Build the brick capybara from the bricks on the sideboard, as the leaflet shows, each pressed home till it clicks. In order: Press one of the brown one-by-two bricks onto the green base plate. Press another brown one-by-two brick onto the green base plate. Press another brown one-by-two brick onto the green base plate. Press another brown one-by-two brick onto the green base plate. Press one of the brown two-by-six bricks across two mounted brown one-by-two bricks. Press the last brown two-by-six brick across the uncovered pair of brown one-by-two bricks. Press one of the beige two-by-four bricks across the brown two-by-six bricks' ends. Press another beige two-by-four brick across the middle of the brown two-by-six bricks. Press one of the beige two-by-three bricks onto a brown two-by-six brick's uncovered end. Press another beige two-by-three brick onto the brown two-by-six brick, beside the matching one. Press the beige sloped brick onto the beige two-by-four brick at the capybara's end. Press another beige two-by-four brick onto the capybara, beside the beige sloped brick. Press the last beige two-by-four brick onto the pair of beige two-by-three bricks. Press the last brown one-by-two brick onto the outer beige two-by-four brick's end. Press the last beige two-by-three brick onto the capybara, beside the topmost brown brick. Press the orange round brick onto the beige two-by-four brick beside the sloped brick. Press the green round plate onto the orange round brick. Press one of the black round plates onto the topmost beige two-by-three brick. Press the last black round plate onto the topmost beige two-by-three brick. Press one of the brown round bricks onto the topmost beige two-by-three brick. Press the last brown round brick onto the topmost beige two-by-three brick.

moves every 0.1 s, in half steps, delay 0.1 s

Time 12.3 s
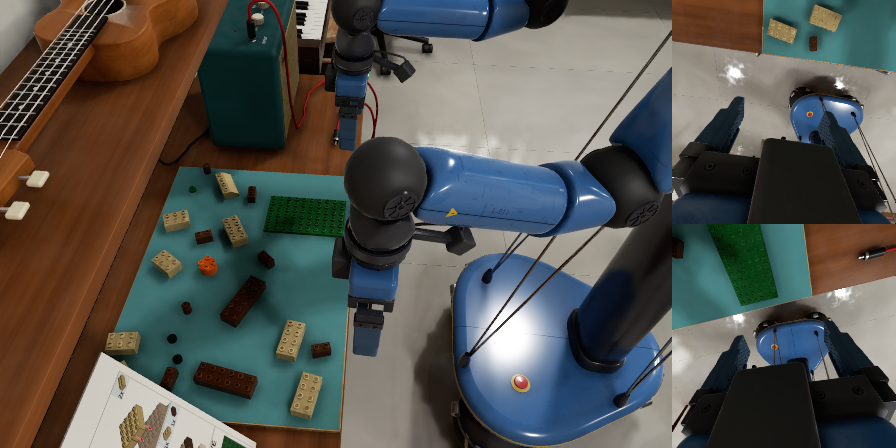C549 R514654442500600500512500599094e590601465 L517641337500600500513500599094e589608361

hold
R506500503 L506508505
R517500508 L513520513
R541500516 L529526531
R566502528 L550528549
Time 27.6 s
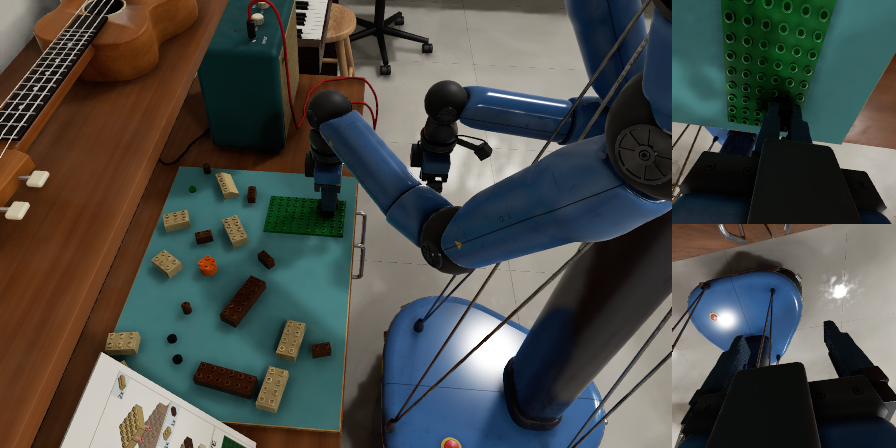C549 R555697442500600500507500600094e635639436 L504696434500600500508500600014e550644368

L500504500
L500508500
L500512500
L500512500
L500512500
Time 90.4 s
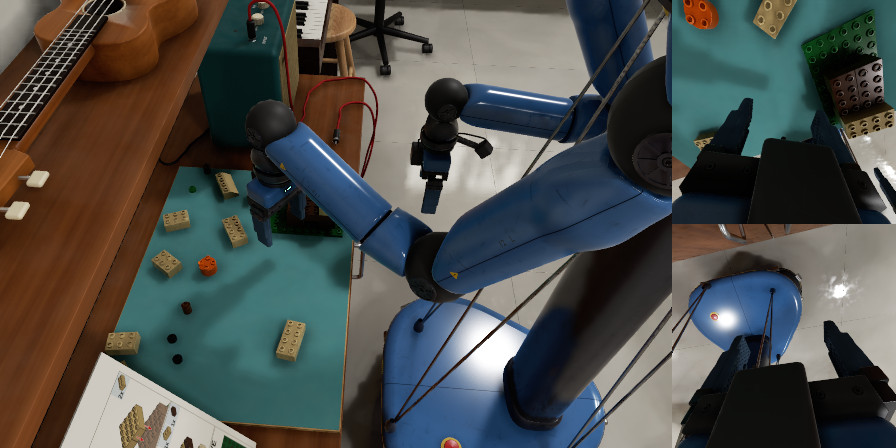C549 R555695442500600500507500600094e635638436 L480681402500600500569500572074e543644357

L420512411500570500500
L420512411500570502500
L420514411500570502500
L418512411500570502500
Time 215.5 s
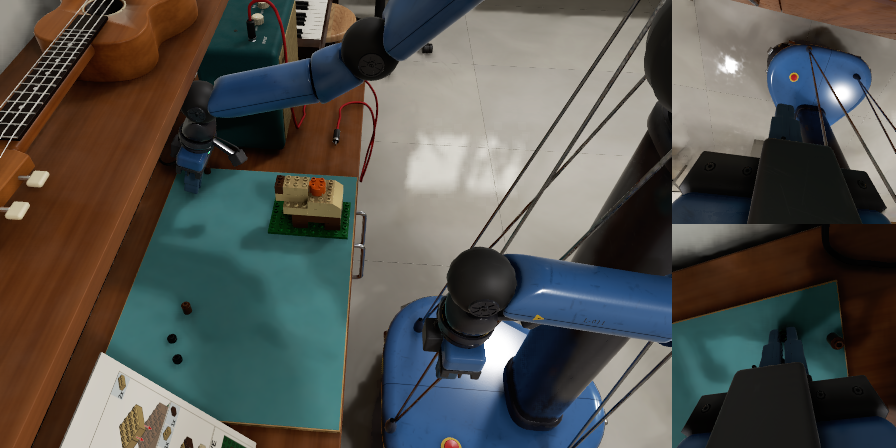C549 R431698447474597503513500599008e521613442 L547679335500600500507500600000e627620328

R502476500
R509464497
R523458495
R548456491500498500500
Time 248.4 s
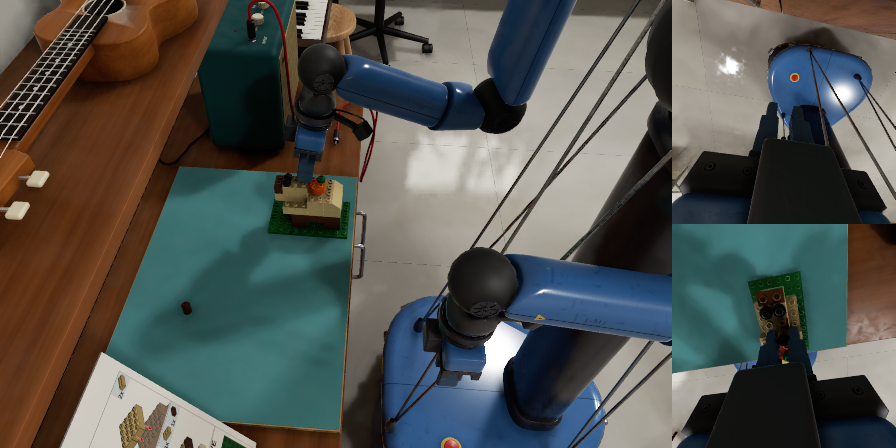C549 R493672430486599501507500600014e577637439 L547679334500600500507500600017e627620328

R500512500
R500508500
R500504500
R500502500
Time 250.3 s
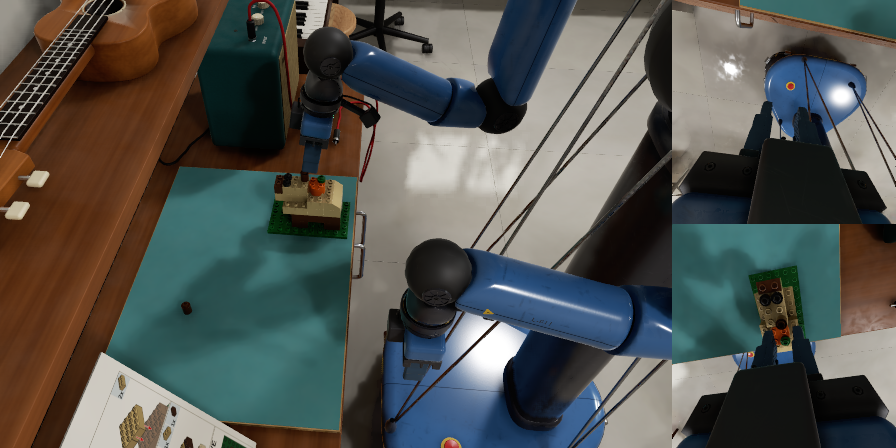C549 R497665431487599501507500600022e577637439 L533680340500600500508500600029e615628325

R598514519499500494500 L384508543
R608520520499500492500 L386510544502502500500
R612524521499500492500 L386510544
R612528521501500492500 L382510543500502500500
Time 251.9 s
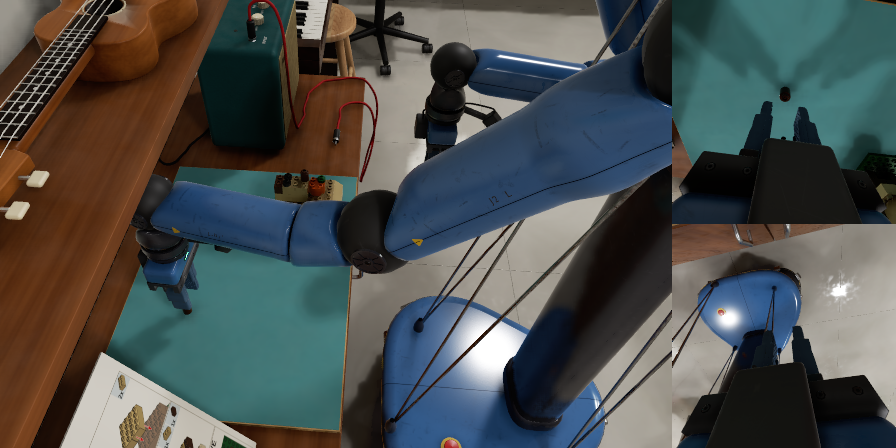C549 R555679442500600500507500600022e635620436 L444688373501600500513500599029e519616349

hold
hold
hold
hold
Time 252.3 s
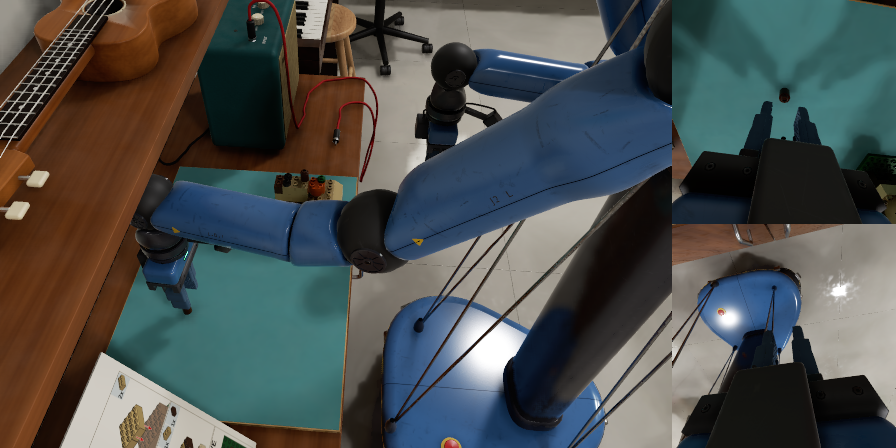C549 R555679442500600500507500600022e635620436 L444688373500600500513500599029e519616349

L498520500
L496538499
L496536499
L498524500
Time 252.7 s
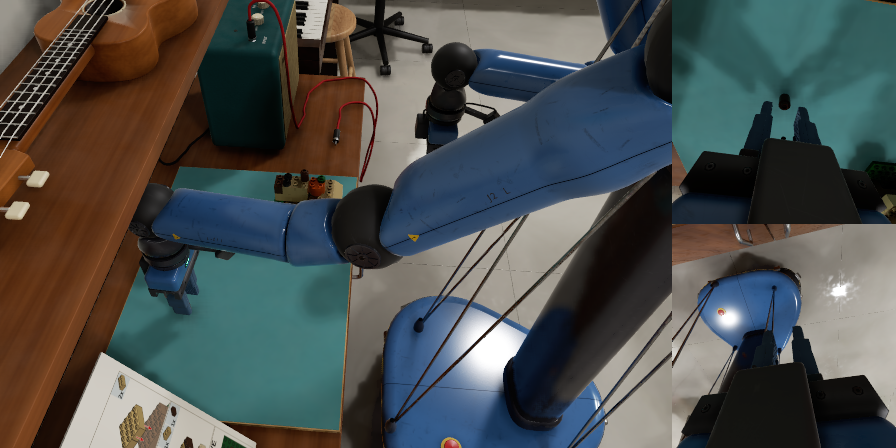C549 R555679442500600500507500600022e635621436 L443693372500600500513500599029e517615350

L500516500
L500512500
L500508500
hold
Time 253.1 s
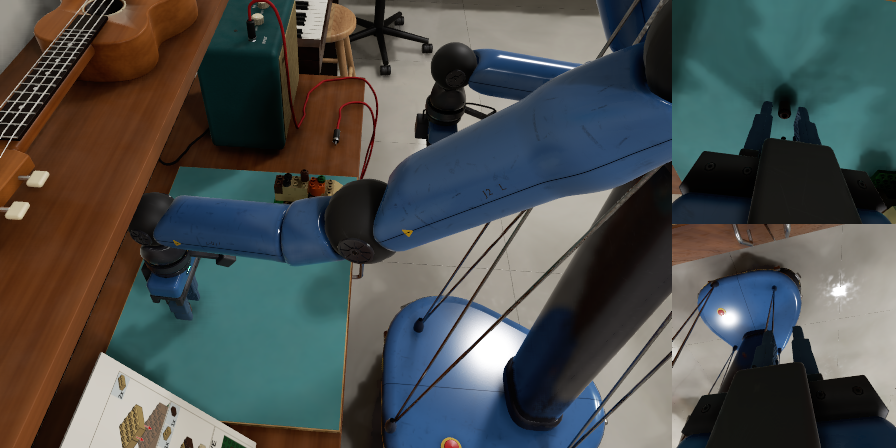C549 R555679442500600500507500600022e635621436 L443697372500600500513500599029e515613350

hold
L500500500
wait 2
L500498500500500500470
hold
L500500500
hold
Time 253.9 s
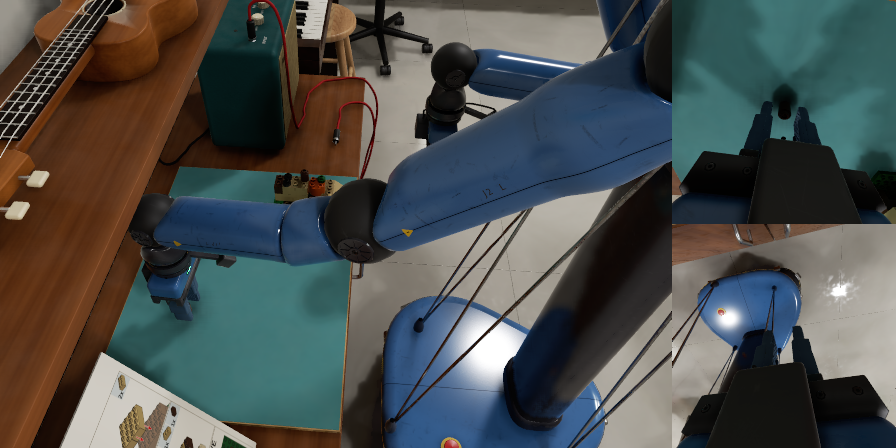C549 R555679442500600500507500600022e635621436 L443697372500600500513500599029e515613350

hold
hold
hold
hold
L500490500
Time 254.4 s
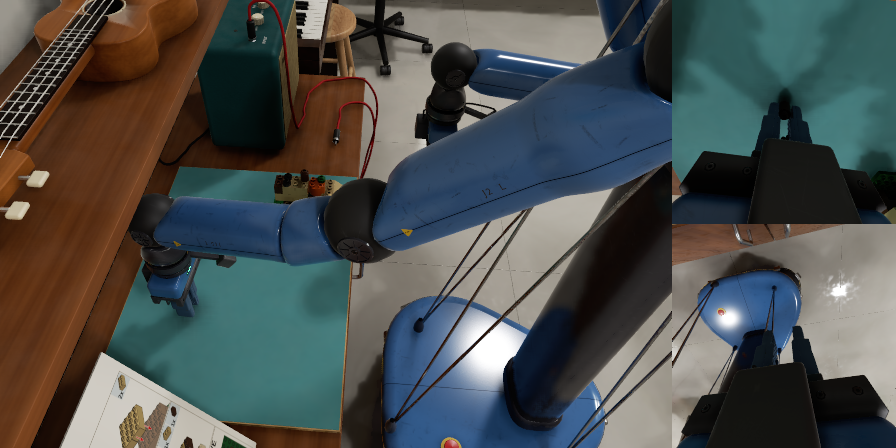C549 R555679442500600500507500600022e635621436 L443697372500600500513500599014e515613350

L500478500500502500500
L507470507500506500500
L518466517500514500500
L535460536498530500500
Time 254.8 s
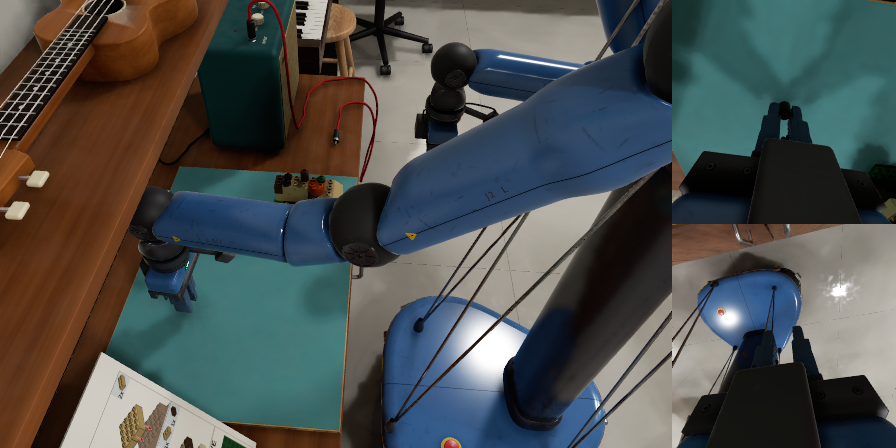C549 R555679442500600500507500600022e635621436 L443693373500600500515500599014e518615350

L552458554498546500500
L566456569500556500500
L574454576500562498500
L575454578500566498500
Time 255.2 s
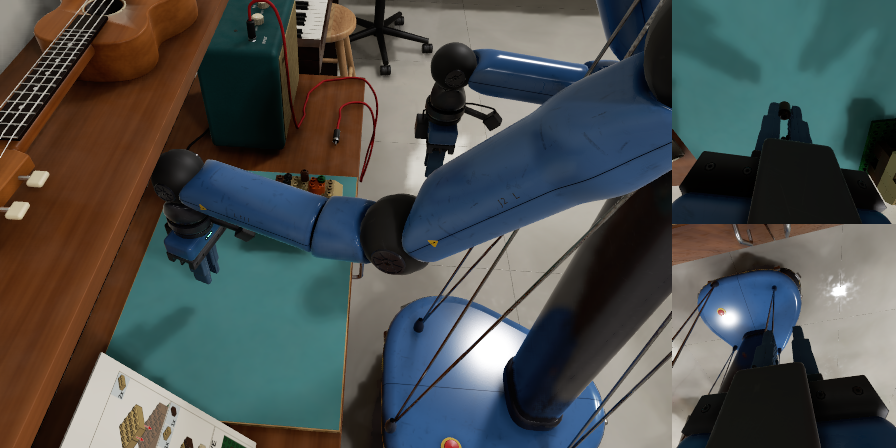C549 R555679442500600500507500600022e635621436 L454684384499600500545500589014e528621352

L575456580500568498500
L575456580500566498500
L575458578500566498500
L575462578500566500500
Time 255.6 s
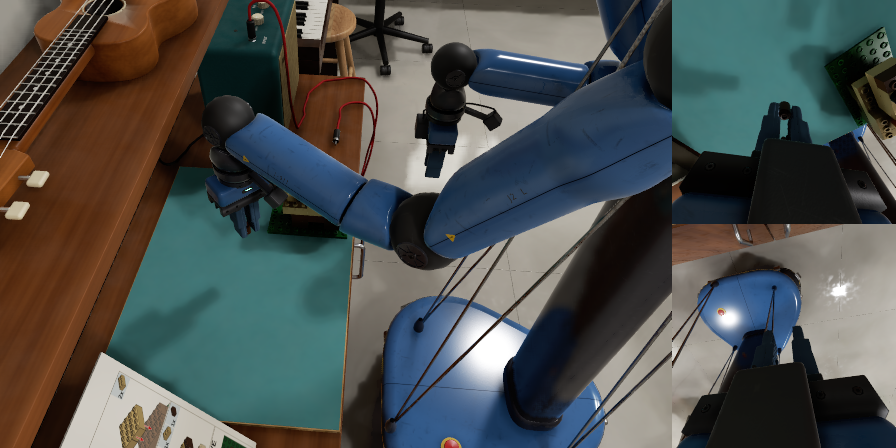C549 R555679442500600500507500600022e635621436 L470674401500600500582500557014e537625357

L575466578500566500500
L568472571500560498500
L557478561500552498500
L540488542500536500500
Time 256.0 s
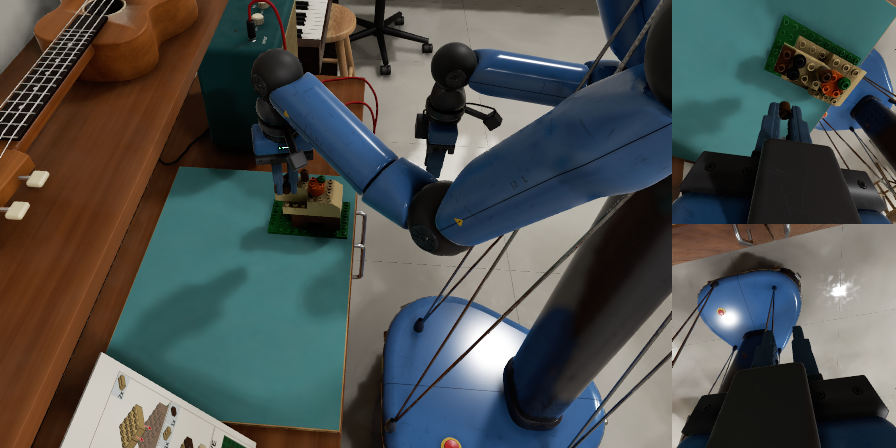C549 R555679442500600500507500600022e635621436 L486666418500600500599500511014e543625364

L522496526500520500500
L508500511
L502500502
hold
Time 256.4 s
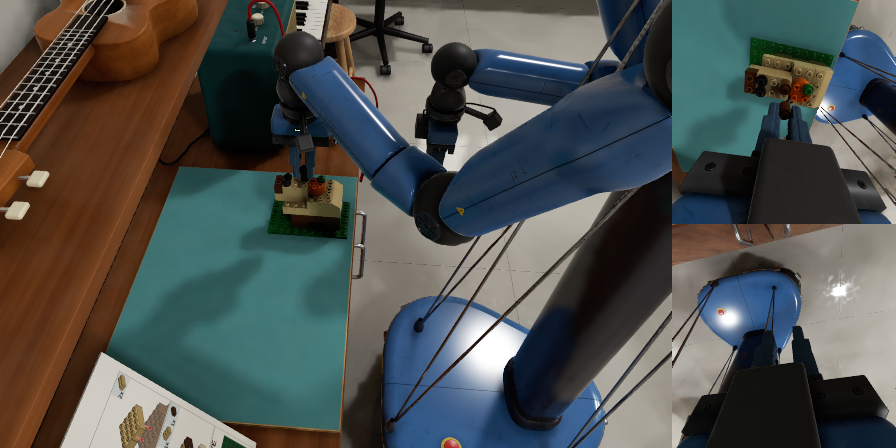C549 R555679442500600500507500600022e635621436 L492665424500600500600500493014e544625367

hold
L498506500500502500500
L496514499
L496518501
L498520502
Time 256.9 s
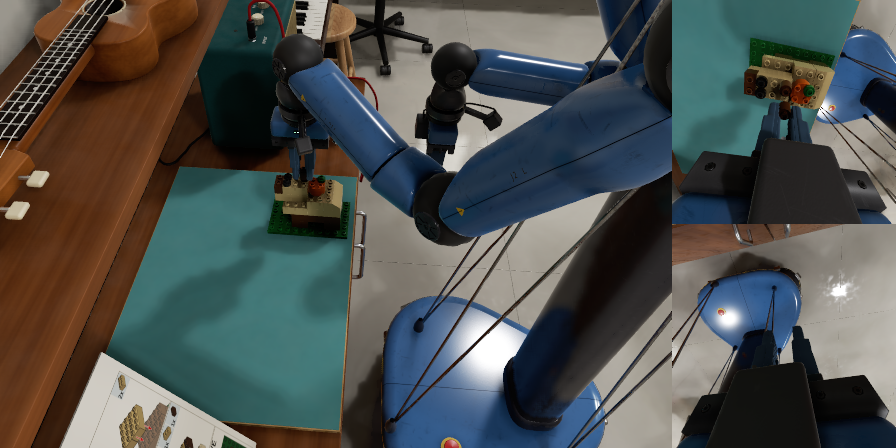C549 R555679442500600500507500600022e635621436 L492666424500600500600500492014e544625366

L500520500
L500516500
L500510500
L500506500
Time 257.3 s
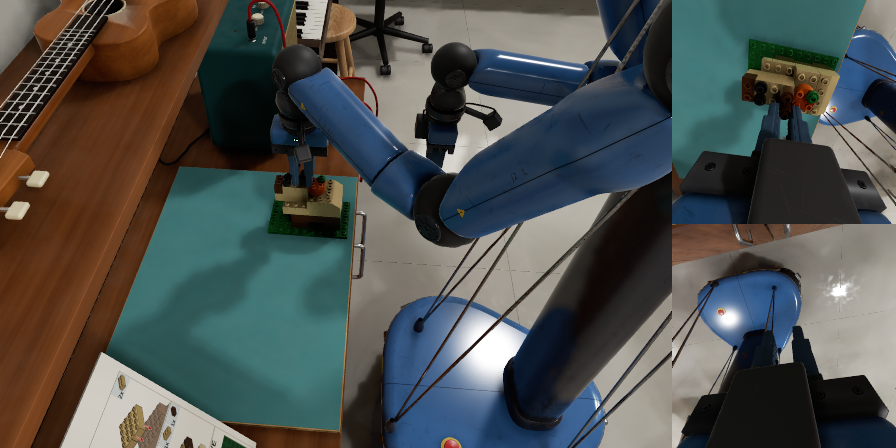C549 R555679442500600500507500600022e635620436 L492671425500600500600500492014e544625366

hold
hold
L501504504
L501504506
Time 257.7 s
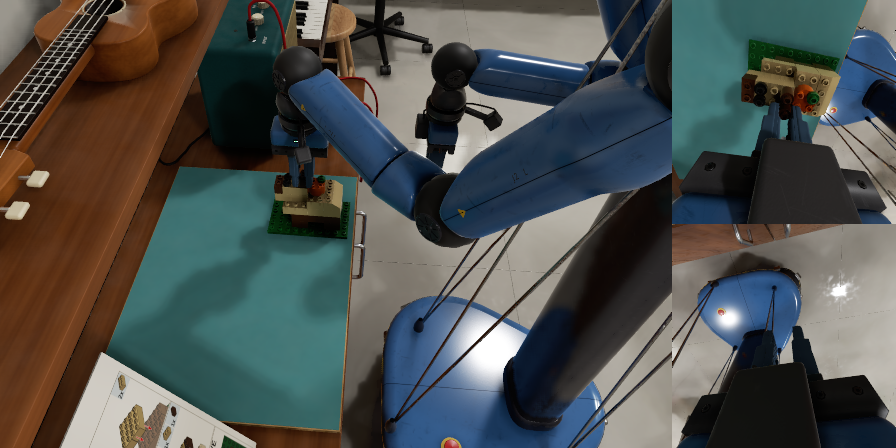C549 R555679442500600500507500600022e635620436 L492671425500600500600500492014e544625366

hold
hold
hold
L500506500
L500510500
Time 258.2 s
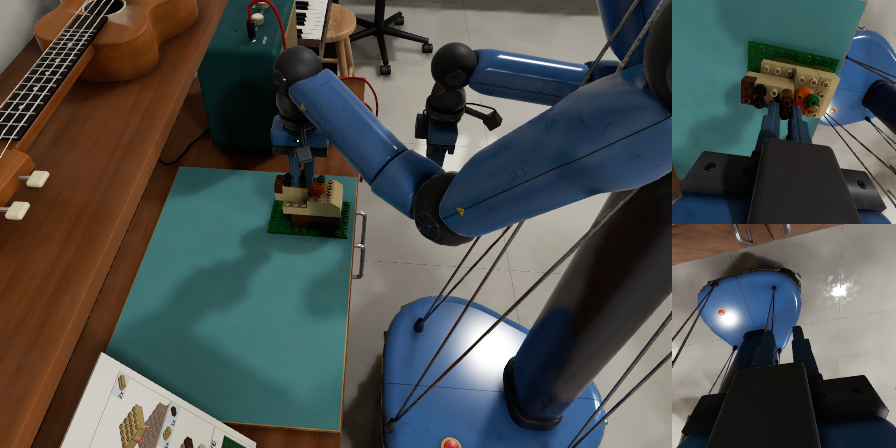C549 R555679442500600500507500600022e635621436 L492671425500600500600500492014e544625366

L500512500
L500512500
L500514500
L500512500
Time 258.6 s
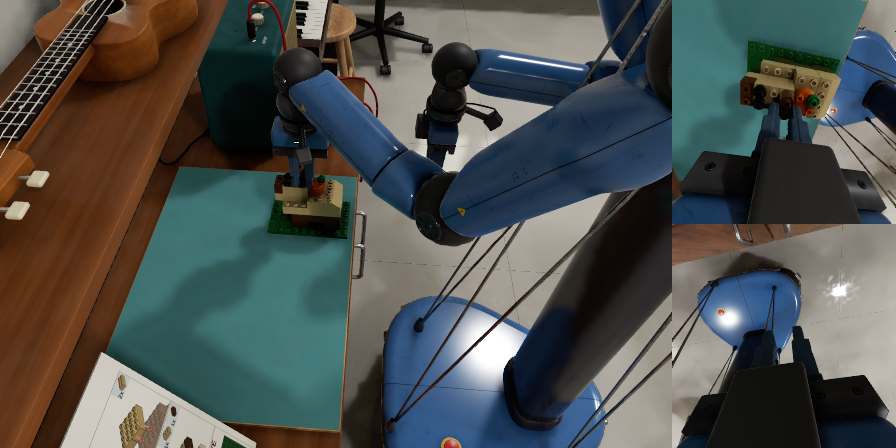C549 R555679442499600500507500600022e635620436 L492672425500600500600500492014e544625366

L500508500
L500504500
L500502500
hold
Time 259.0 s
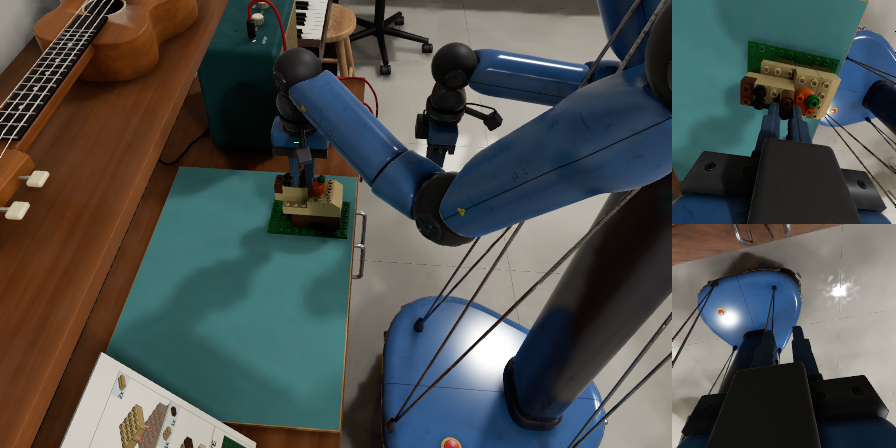C549 R555679442500600500507500600022e635621436 L492672425500600500600500492014e544625366

hold
L500500500500500500510
L500500500500500500509
hold
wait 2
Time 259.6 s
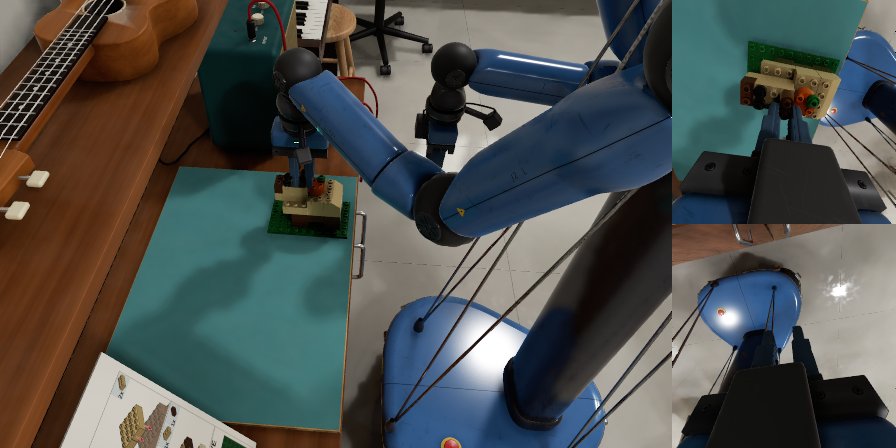C549 R555679442500600500507500600022e635621436 L492672425500600500600500492023e544625366

hold
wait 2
L500478500
L500460498
L503466490500496500500
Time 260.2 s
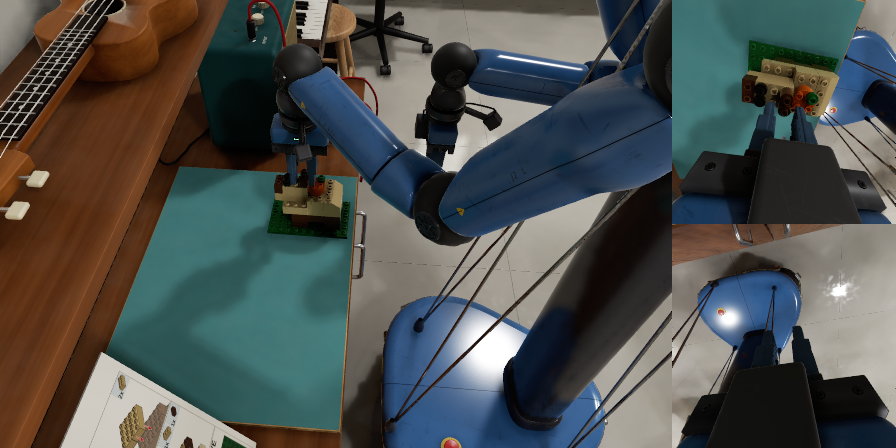C549 R555679442500600500507500600022e635621436 L492669425500600500600500492023e544625366

L508484475500488500500
L514500446500476500500
L524510419500464498500
L537518400500456498500
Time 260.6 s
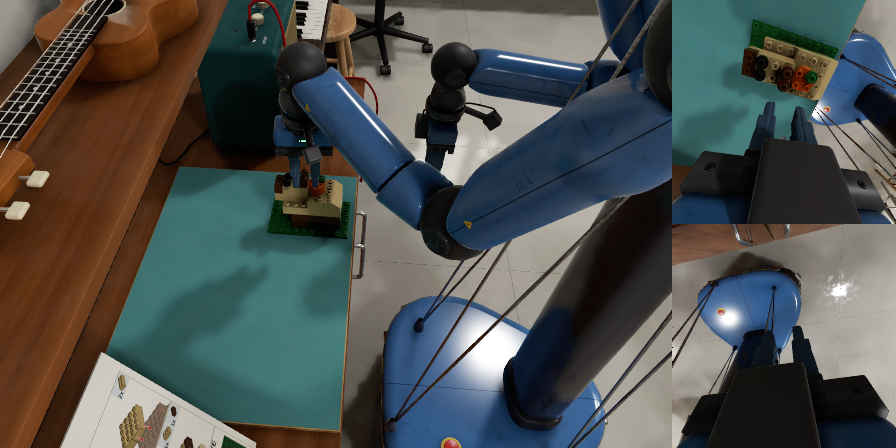C549 R555679442500600500507500600022e635621436 L494666417500600500600500505023e547627362

L547522392498452500500
L555524393498450500500
L560524396500448500500
L564522396500448500500
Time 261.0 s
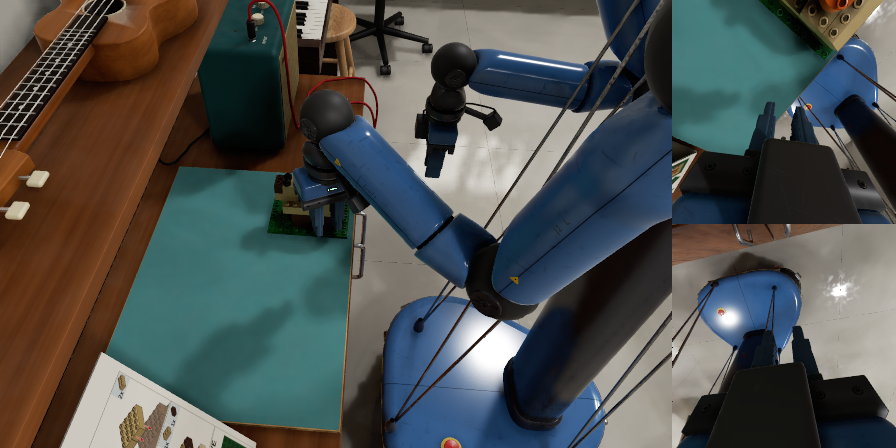C549 R555679442500600500507500600022e635621436 L505671393500600500591500542023e560635345

L568518399498450500500
L571516402498450500500
L573516402498448500500
L575514404498448498500
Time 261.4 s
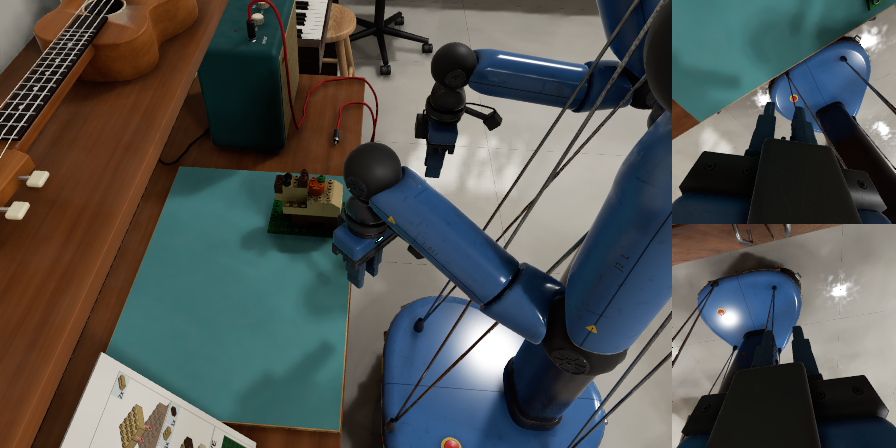C549 R555679442500600500507500600022e635621436 L520675371500600500568500573023e580637328

L575512406500450498500
L573510404500450500500
L571508406498450500500
L564508411498454500500
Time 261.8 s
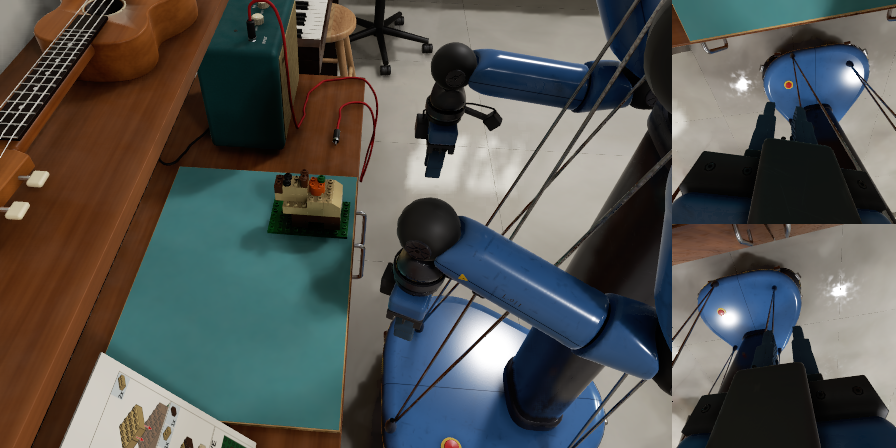C549 R555679442500600500507500600022e635621436 L538677347500600501530499595023e612628317

L552508423498460500500
L537506445498472500500
L519504468498486500500
L506502487498494500500
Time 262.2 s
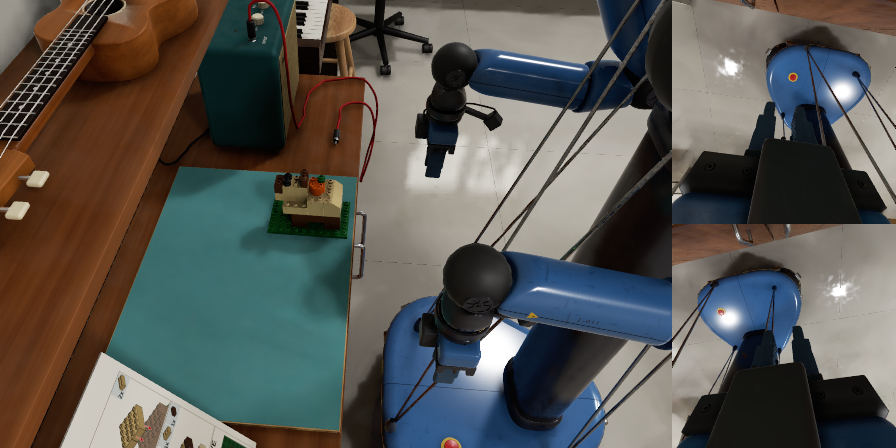C549 R555679442500600500507500600022e635621436 L547678335500600501509499600023e625621326

hold
hold
L500500498
hold
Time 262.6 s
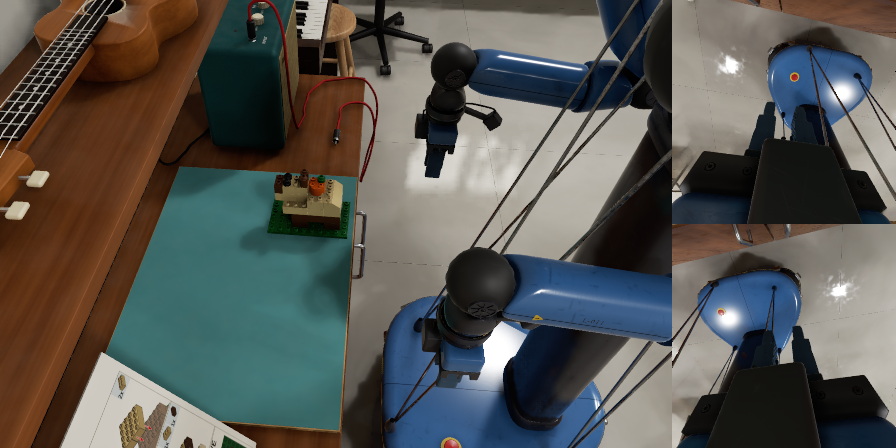C549 R555679442500600500507500600022e635621436 L547679334500600500507500600023e627621328

hold
hold
hold
hold
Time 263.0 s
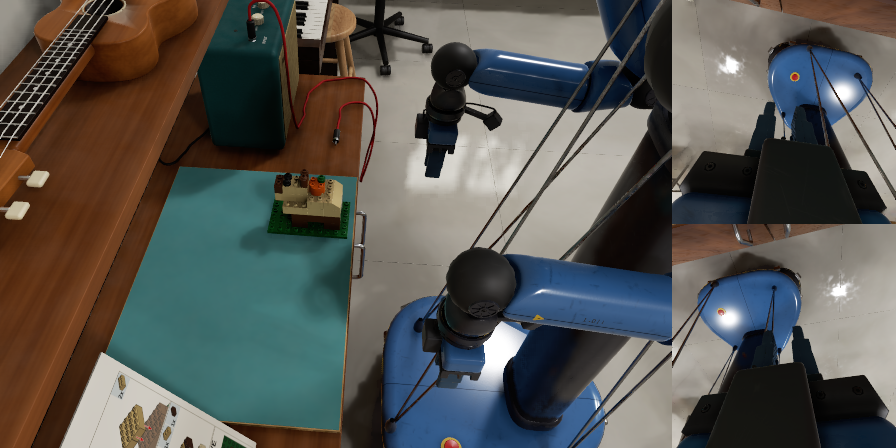C549 R555679442500600500507500600022e635621436 L547679334500600500507500600023e627621328

hold
hold
hold
hold
